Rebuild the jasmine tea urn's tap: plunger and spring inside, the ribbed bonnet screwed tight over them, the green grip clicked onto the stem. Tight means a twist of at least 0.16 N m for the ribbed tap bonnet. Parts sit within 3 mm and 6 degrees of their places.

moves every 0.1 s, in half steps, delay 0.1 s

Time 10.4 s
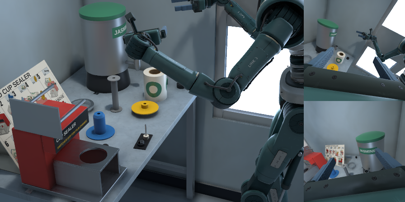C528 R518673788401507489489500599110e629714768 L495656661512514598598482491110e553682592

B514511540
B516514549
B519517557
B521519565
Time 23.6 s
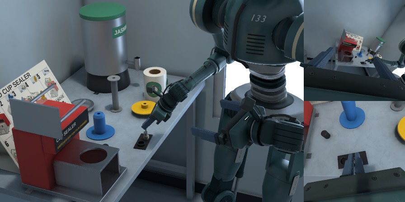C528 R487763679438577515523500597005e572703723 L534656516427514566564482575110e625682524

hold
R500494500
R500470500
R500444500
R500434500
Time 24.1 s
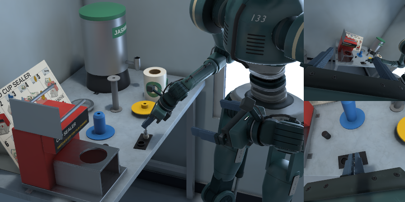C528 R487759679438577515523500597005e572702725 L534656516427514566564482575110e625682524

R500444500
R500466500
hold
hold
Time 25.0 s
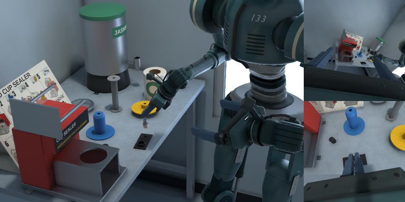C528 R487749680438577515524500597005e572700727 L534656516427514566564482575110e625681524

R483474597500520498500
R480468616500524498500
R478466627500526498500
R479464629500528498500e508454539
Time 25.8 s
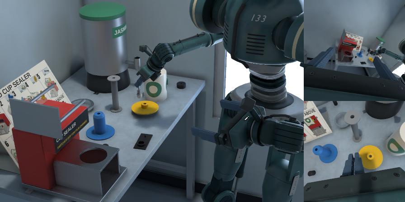C528 R479738725448579532553501585005e575686740 L534656516427514566564482575110e625682524

R481464629502528501500e492522484
R481466629502528501500e479512499
R481466629502528501500e468500514
R478464627502526501500e463488524
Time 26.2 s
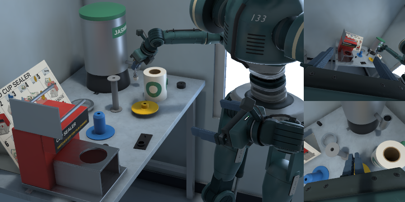C528 R475730752455579542569500573005e575689737 L534656516427514566564482575110e625682524

R478464625503526503500
R480468616503526503500
R484474593503520503500
R488480567502514501500
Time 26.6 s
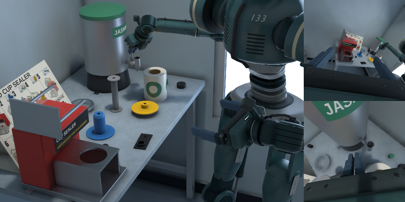C528 R471723778463578551581500558005e566686742 L534656516427514566564482575110e625681524

R495488536502508501500
hold
R500500500
hold
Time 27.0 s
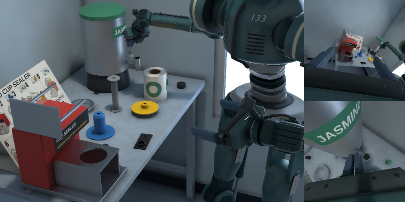C528 R469721787466577554585501552005e562685745 L534656516427514566564482575110e625681524

R500502502
R511504512
R522506523e517504496
R528506530e519514487
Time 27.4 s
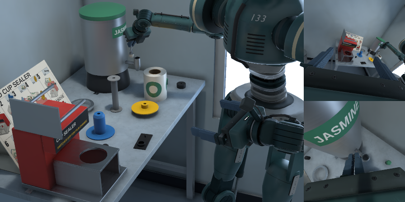C528 R472721789466577554585500553005e564685744 L534656516427514566564482575110e624682524

R528506528e514522480
R519506520502500500500e511516485
R514504513
R505508505
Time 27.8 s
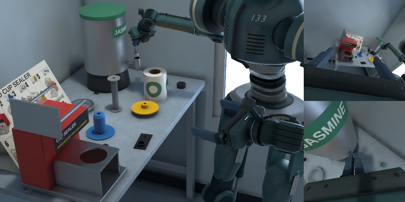C528 R476723794466577555585500553005e566688741 L534656516427514566564482575110e625681524

R502514501
R500520500
R500520500
hold
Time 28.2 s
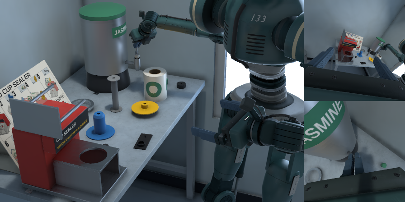C528 R476726794466577555585500553005e567688741 L534656516427514566564482575110e625682524

hold
hold
R500516500
R500532500
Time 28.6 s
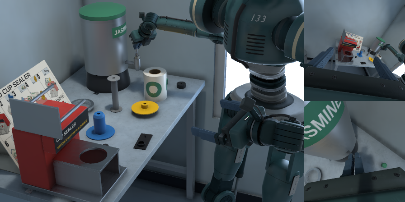C528 R476727794466576555585500553005e567689741 L534656516427514566564482575110e625682524

R502542500
R502536500
R500522500
hold
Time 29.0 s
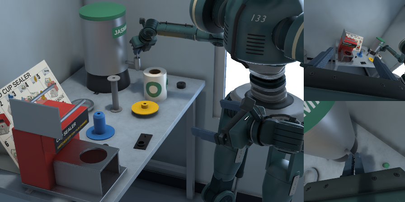C528 R476734794466576555585500553005e566691739 L534656516427514566564482575110e625682524

hold
hold
R500504500498500500515
hold
R500504500
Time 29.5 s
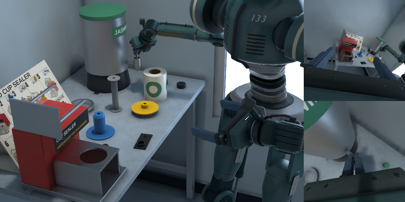C528 R476735794466577554585500553015e566691739 L534656516427514566564482575110e625682524

hold
R507484494
R519458485500502500500e520494499
R546440495500504498540e539486498
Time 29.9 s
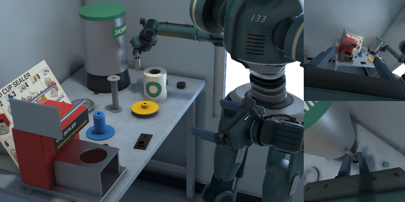C528 R477733793466577554585501553020e567691739 L534656516427514566564482575110e625682524

R581440517500510498540e556482494
R605450540498514499540e561496479
R616462551498516499537e559498473
R617488547498518499500e559494471
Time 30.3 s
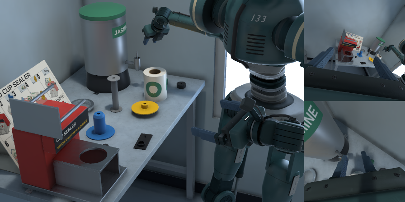C528 R495721797471578556589501546043e577689737 L534656516427514566564482575110e625682524

R616520537498522499500e557496465
R603558517498524499500e544514454
R581592496498524499500e527534444
R556614476498522499500e510546440
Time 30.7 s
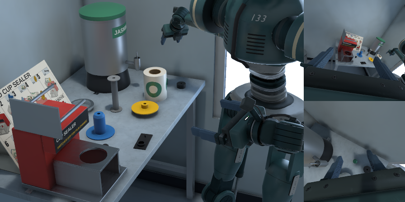C528 R517728803480579558595501532066e589689729 L534656516427514566564482575110e625681524

R539624467498520499500e497550439
R530622464500516498500e489548441
R526620463500516498500e490538451
R522604466500514500500e488530460
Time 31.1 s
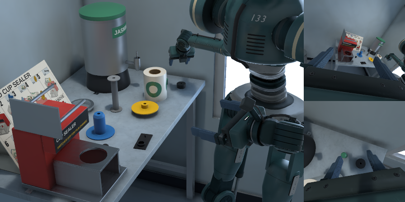C528 R525753796489580559598500519066e589699716 L534656516427514566564482575110e625682524

R516578473500510500500
R510550483500506500500
R504522493500504500500
hold
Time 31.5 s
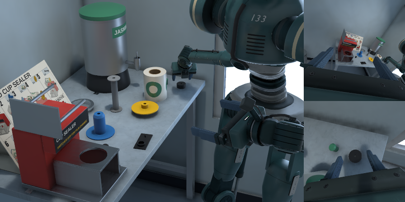C528 R528768791493580560599500512066e586704710 L534656516427514566564482575110e624682524

hold
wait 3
R500498502
hold
hold
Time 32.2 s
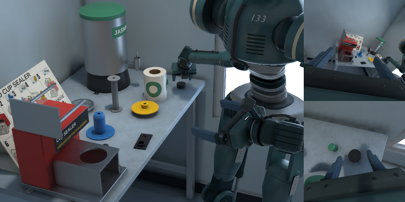C528 R528768791493580560599500512066e586704709 L534656516427514566564482575110e625682524

hold
R497516511
R495532520
R494540518
R498536507
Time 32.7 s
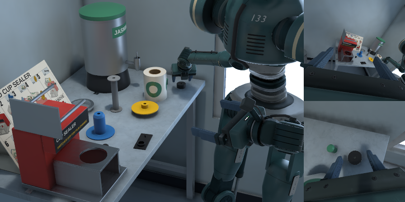C528 R528771794493580560599500512066e584704711 L534656516427514566564482575110e625682524

R500522500
hold
R500500500
hold
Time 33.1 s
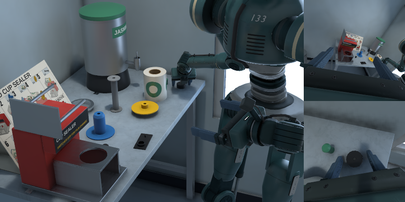C528 R527776794493580560599500512066e582705712 L534656516427514566564482575110e624682524

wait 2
R498500500500500500460
R498500500500500500460
R500500498500500500460
R500500498500500500460
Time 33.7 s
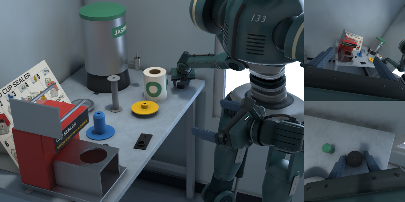C528 R527776794493580560599500512047e581705712 L534656516427514566564482575110e625682524

R500500500500500500460
R500500500500500500490
R500494500500500500490
R500470500500500500490e510496498
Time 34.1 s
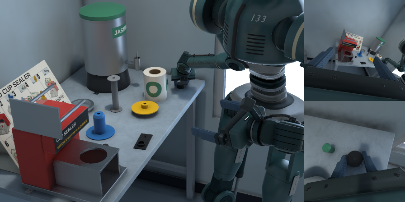C528 R527776794493580560599500512042e582705712 L534656516427514566564482575110e625682524

R500444500e521488501
R500434500e524484504
R500442500e520486505
R500466500e511492503
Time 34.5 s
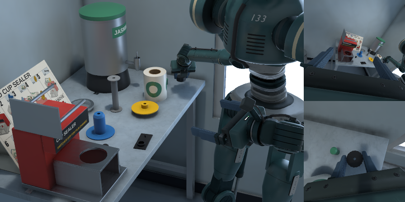C528 R527765794493580560599500512042e585703712 L534656516427514566564482575110e625681524

R500488502e505498503
hold
hold
R498478523500494500500
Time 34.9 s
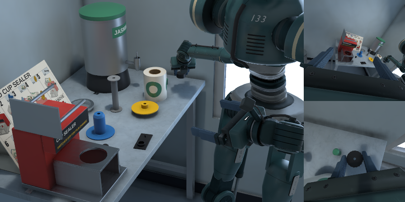C528 R527762794493580560599500512042e587703713 L534656516427514566564482575110e624682524

R493454547498486500500
R472426554498476500500e507454562
R448412540498468500500e502450564
R421410507498466500500e495458555
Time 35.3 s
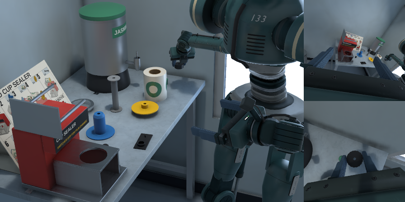C528 R524751803486580558597500524042e588697721 L534656516427514566564482575110e624682524

R406420472500468500500e488472542
R398432447500470500500e481486530
R399442435500472500500e473494525
R402448432500474500500e467498525
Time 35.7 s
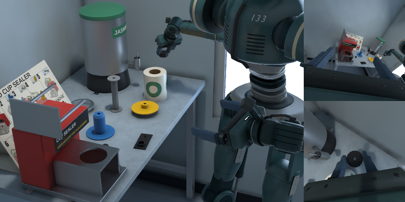C528 R504735797473581553589500545042e586690730 L534656516427514566564482575110e625682524

R409454434502478501500e463498524
R425462447502482501500e466498521
R447474462500486500500e473498515
R470486479
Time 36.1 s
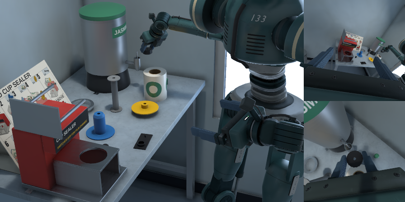C528 R487726785465580549581500558042e579690735 L534656516427514566564482575110e624682524

hold
R500500500500500502500
hold
hold
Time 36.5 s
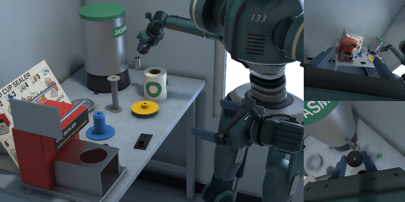C528 R485725783464580548580500560042e577690736 L534656516427514566564482575110e625681524

R484502518
R469506539
R462508547
R466508544
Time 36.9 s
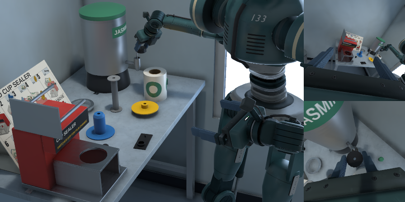C528 R481725788464580548580500560042e573689738 L534656516427514566564482575110e625681524

R475504531
R486504518
R494518508e491510496
R499532502e493516489
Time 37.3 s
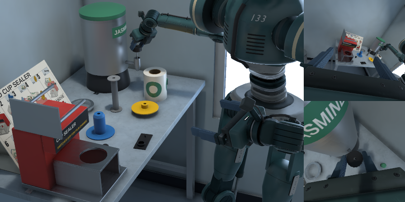C528 R476727794464580548580500560042e567688741 L534656516427514566564482575110e625681524

R500536500
R502532500
R502528500
R500522500
